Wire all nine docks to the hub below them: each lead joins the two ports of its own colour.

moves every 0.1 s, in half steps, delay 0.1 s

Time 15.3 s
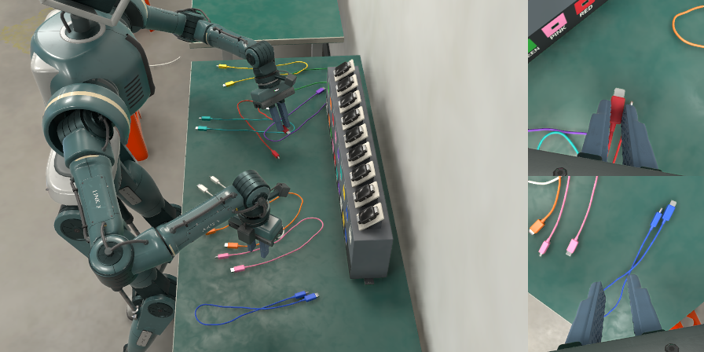C546 R489818496505600507583500444024e421775458 L504834616531588464424500435013e438801691

L490462475500464500500
L496474478499470499500
L502486480499470499500
L506492478500468500500
L516500476500464500500
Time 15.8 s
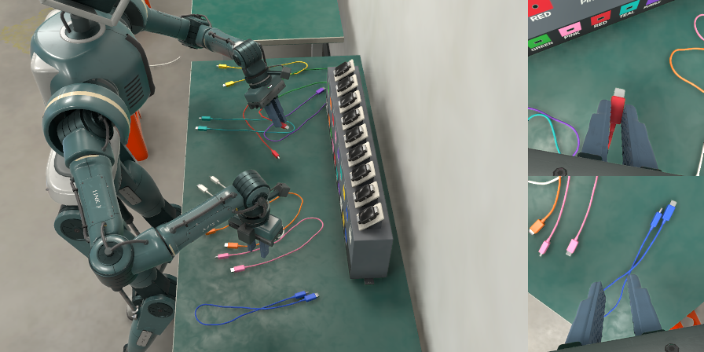C546 R489818496505600507583500444024e421775458 L503827610541588474447500415013e443803684

L523508475500462500500
L531520474501460499500
L538530475501460499500
L547544475500460500500
L552556474499460499500
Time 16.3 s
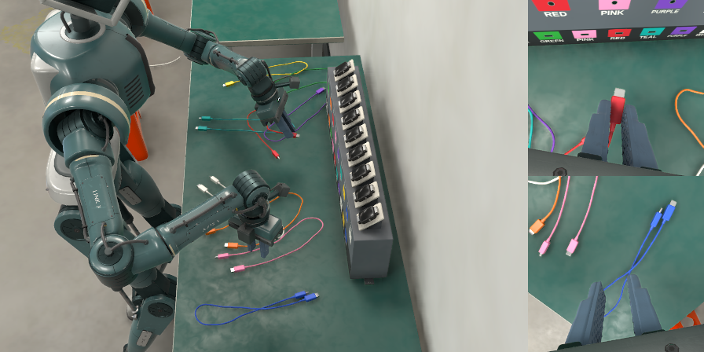C546 R489818496505600507583500444024e421775458 L512833604547588491481500402013e448807669

L557566476500464497500
L557570478500470497500
L545560489499482499500
L530542497
L513522501
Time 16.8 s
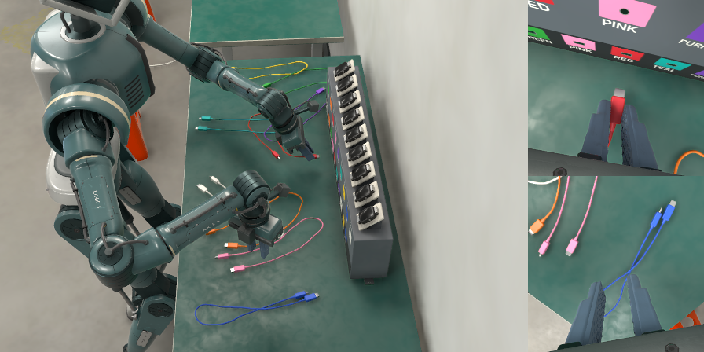C546 R489818496505600507583500444024e421775458 L525849600548588501503499400013e450810656

L504508498500500500500
L500502500
hold
L501498501
L513498501
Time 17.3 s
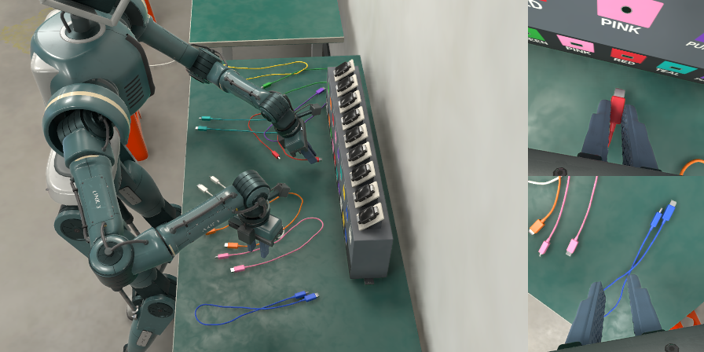C546 R489818496505600507583500444024e421775458 L525850599548588501503499400013e450810656

L525496499
L534496498
L537498498
L527500500
L516502501
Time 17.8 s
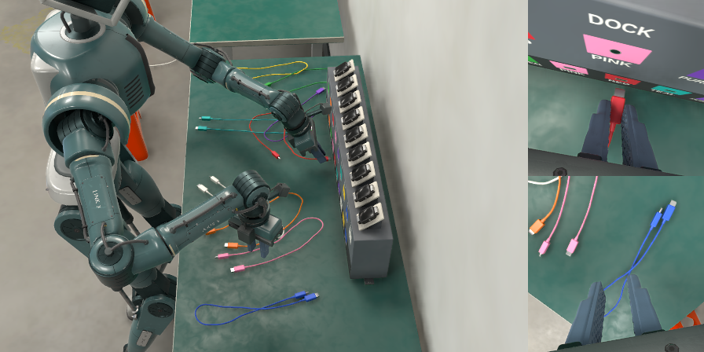C546 R489818496505600507583500444024e421775458 L533849599548588501503499400013e454807652

L510504501
L510502501
L511500499
L513500501
L513500501
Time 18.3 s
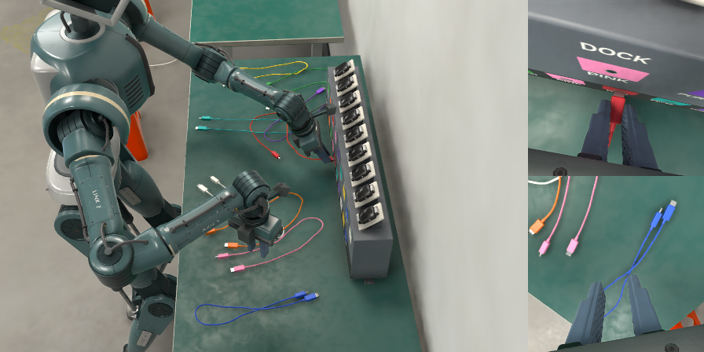C546 R489818496505600507583500444024e421775458 L535850599548588501503499400013e455806650

hold
hold
hold
L516500501
L521498500
L527498500
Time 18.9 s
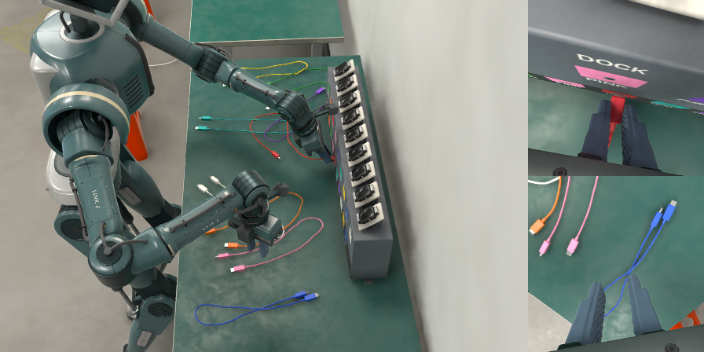C546 R489818496505600507583500444024e421775458 L536850599547588501503499400013e455805649

L528498501
L528498501498500496500
hold
L516498501500500497500e504492504
L504498501499500499500
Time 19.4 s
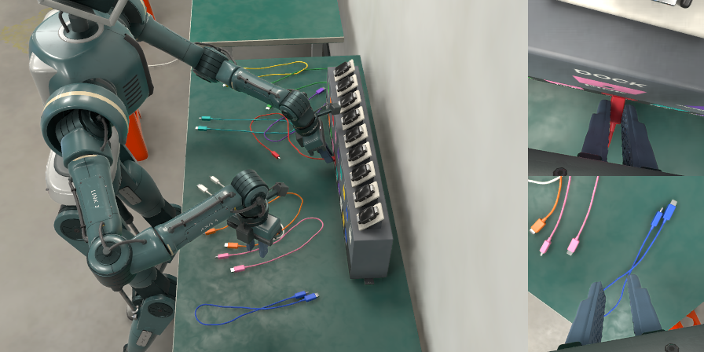C546 R489818496505600507583500444024e421775458 L536850599545589501503499400013e456804649

L503498500
L503498500
L503498500
L503498500500500500500
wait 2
L503498500500500500511
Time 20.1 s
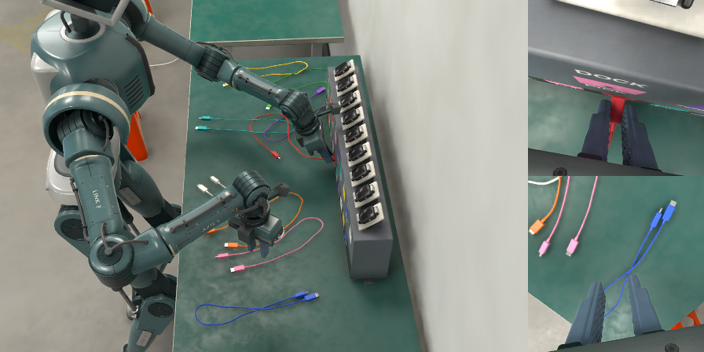C546 R489818496505600507583500444024e421775458 L536850599545589500503499400013e456804650

hold
hold
hold
L497498500
L492486500
L483474501500502500500
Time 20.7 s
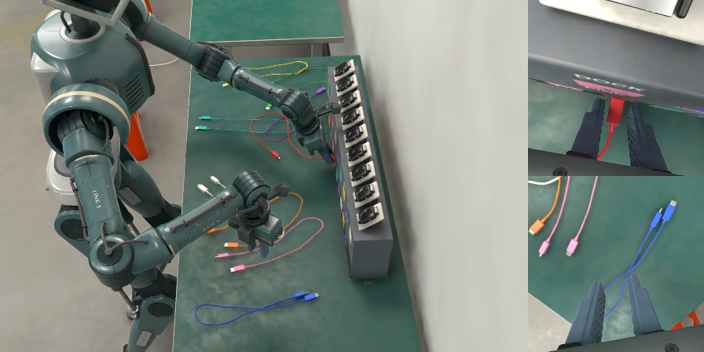C546 R489818496505600507583500444024e421775458 L536849599545589500503499400024e456804650

L468460506500510500500
L454456510500518500497
L450472517500528500500
L451494518500534500500
L456508519500536500500
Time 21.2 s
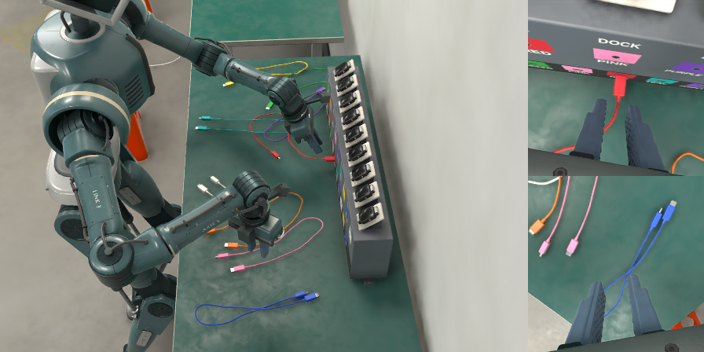C546 R489818496505600507583500444024e421775458 L526841602545589493487499401021e452806662

L460508518500534500500
L466506517500530500500
L467506516500528500500
L466506517500530500500e480492549
L461506519500532500500
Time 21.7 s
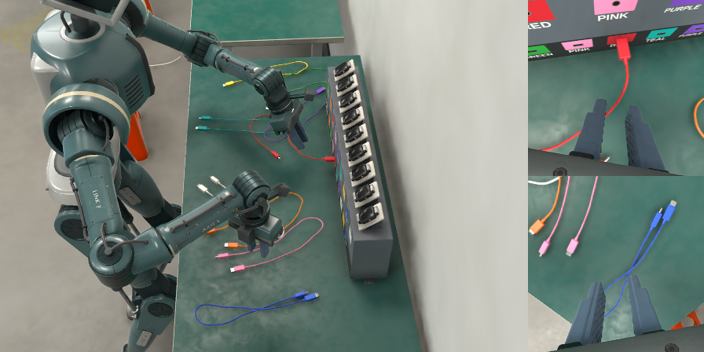C546 R489818496505600507583500444024e421775458 L516842606542589481460499409021e445807675

L464504516500530500500
L467504513500528500500
L465504515499530499500
L457506518499534499500
L453508517499536499500
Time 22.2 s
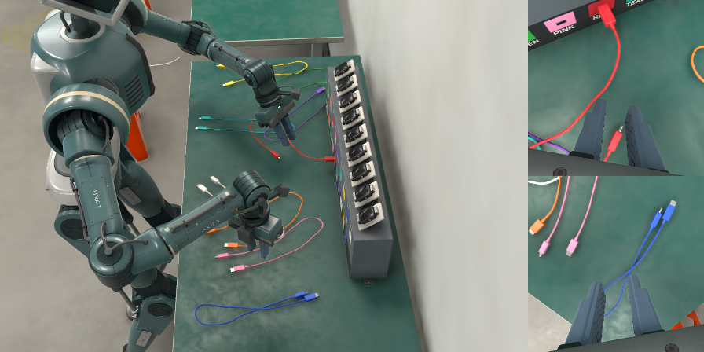C546 R489818496505600507583500444024e421775458 L506843611536588470436500423021e439804686

L455510514497534500500
L469522510499524501500
L486530506500512500500
L496522502
hold
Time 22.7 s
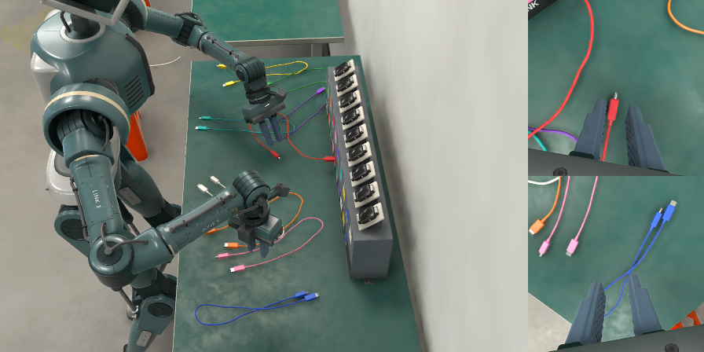C546 R489818496505600507583500444024e421775458 L498848613529588462421500439021e434804691

L500502500
hold
hold
L501512499
L501524499
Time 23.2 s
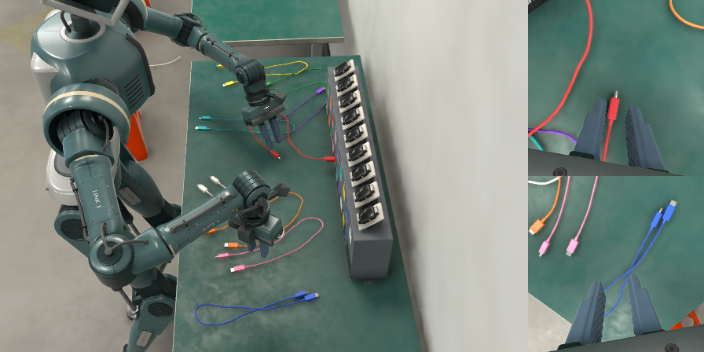C546 R489818496505600507583500444024e421775458 L498849613529588462421500439021e434804691

L499534499499498501500
L500536500
L500532500
L500524500
L500512500
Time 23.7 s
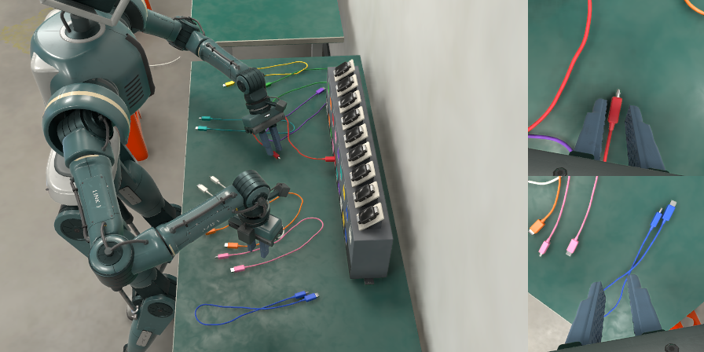C546 R489818496505600507583500444024e421775458 L498857613529588462422499438021e432807690

hold
hold
L499500501500500500479
hold
L500500500
hold
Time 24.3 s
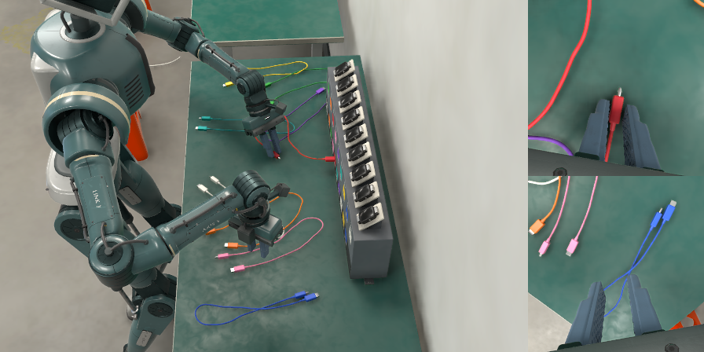C546 R489818496505600507583500444024e421775458 L498858613529588462422499438010e432807690

hold
hold
L500484500
L500466500
L504440501500496500500
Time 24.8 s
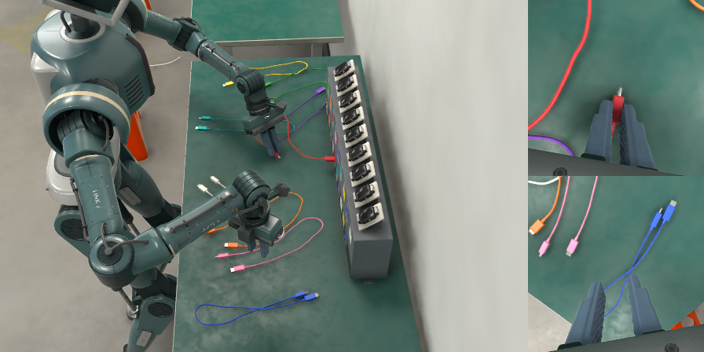C546 R489818496505600507583500444024e421775458 L498855613529588462422499438009e433806690

L510426504500490500500
L520434505500478500500
L526456507500468500500
L530472508501464499500
L532478510501464499500
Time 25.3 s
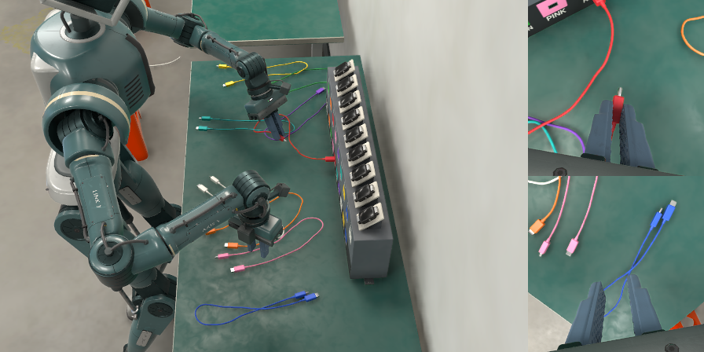C546 R489818496505600507583500444024e421775458 L503841615537588469436499423009e436804689

L527482508500470500500
L523486507501474501500
L523484507501472501500
L527480508500468500500
L532478510501466499500
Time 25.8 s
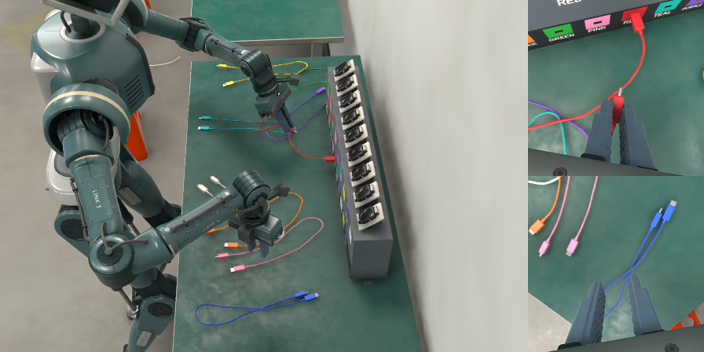C546 R489818496505600507583500444024e421775458 L510836617543588480460499409009e440804684

L532480510501464499500
L530478508500462500500
L530478508500462500500
L532482507500464500500
L533488505500468500500
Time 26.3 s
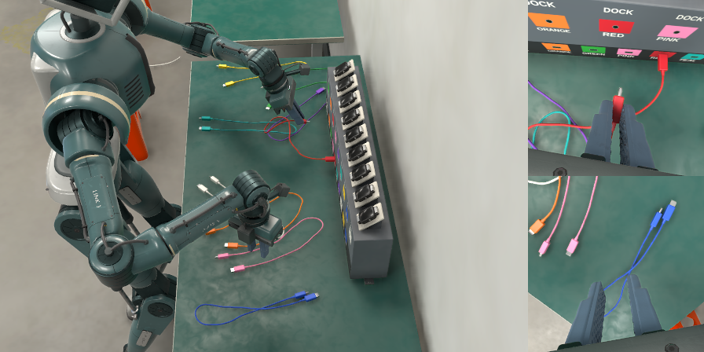C546 R489818496505600507583500444024e421775458 L519831619547588496492499400009e447804676

L531500504500478500500
L527514503500490500500
L517514502
hold
hold
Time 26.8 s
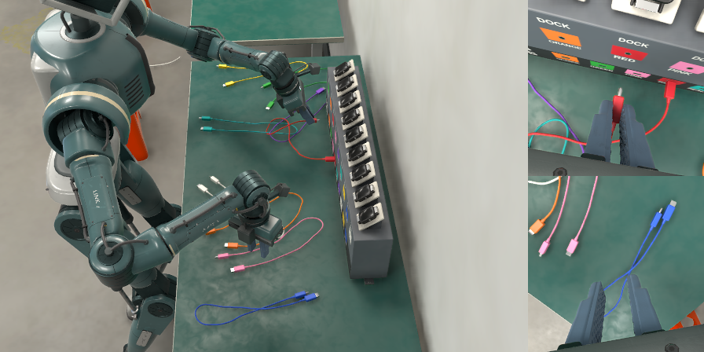C546 R489818496505600507583500444024e421775458 L524832620547588500502499400009e449804672

hold
hold
L511500499
L524498500
L535498499
L537498501e519484488
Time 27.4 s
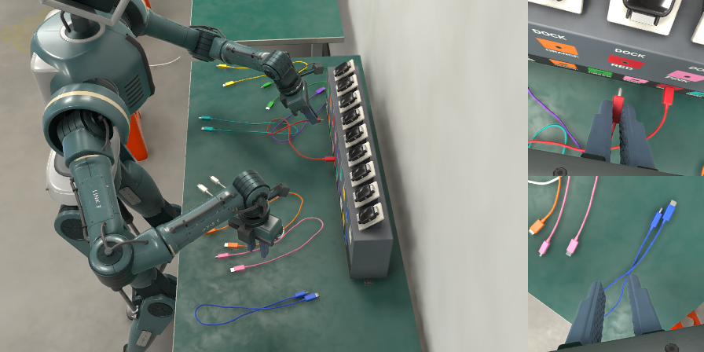C546 R489818496505600507583500444024e421775458 L528832620547588500502499400009e451803671

L533498500e516486491
L523500502e511490494
L518502500
L516502501
L521500500498500496500
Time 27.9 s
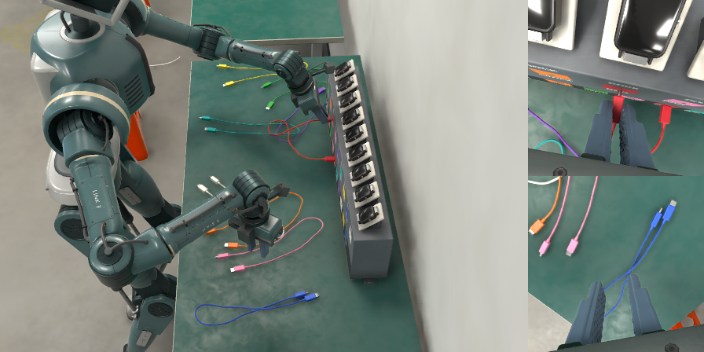C546 R489818496505600507583500444024e421775458 L534832620546589500502499400009e454800668

L530502500500500494500
L533502500500500492500
L534502501
L531502501500500492500
hold
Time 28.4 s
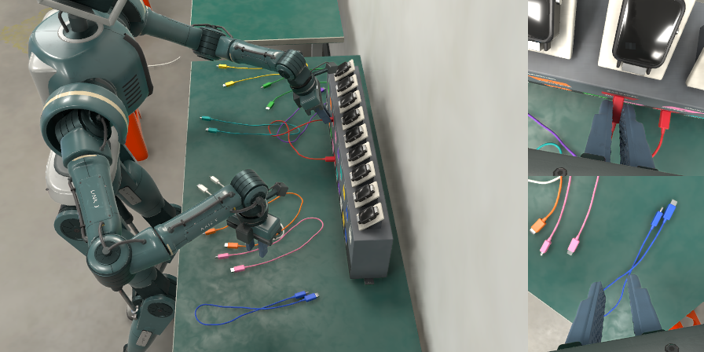C546 R488818496505600507583500444024e421775458 L536832620547588501502499400009e455800667

L518502500498500496500
L506500500499500499500
L503500500
hold
hold
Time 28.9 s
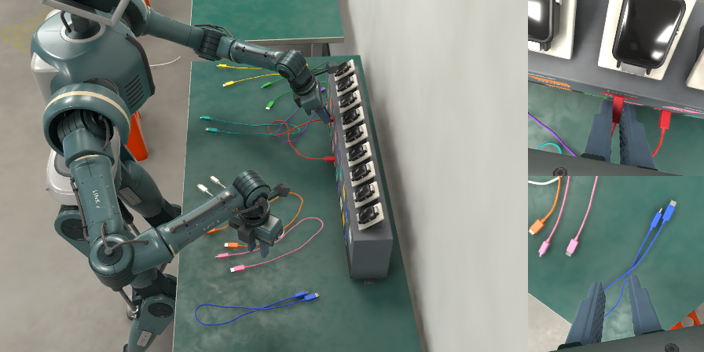C546 R489818496505600507583500444024e421775458 L535832620547588500502499400009e455800668

L506500500500500500511
hold
hold
L499500499
L497498500
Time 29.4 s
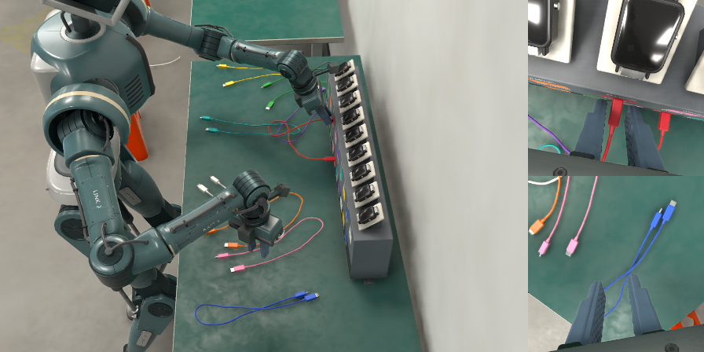C546 R489818496505600507583500444024e421775458 L536832620547588500503499400020e455800667

L492486500
L480472501500502500500
L455460505500508500500
L431458511500516500504
L413476519500526500500
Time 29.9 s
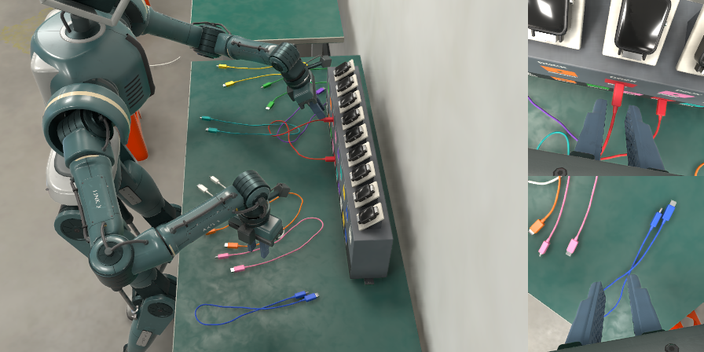C546 R489818496505600507583500444024e421775458 L527825621547588498497499400024e452800673

L406500524500534500500
L414514525499538501500e439502577
L429516519500540503500
L444516514501540501500
L454516512500540500500
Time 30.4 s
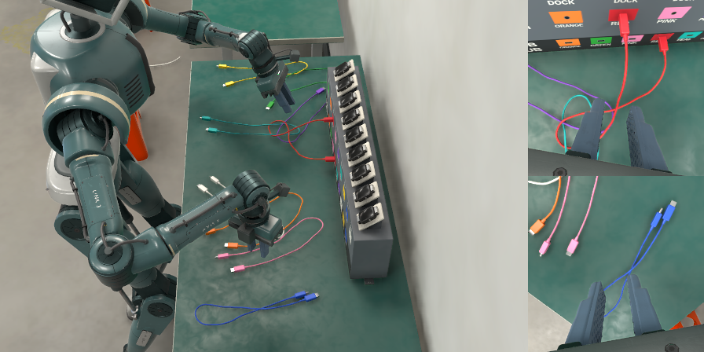C546 R489818496505600507583500444024e421775458 L507826626544588483464500407024e438801691

L460516512499540501500
L460516512499540501500
L461516511500540500500
L462514509500538500500
L465512509500538500500
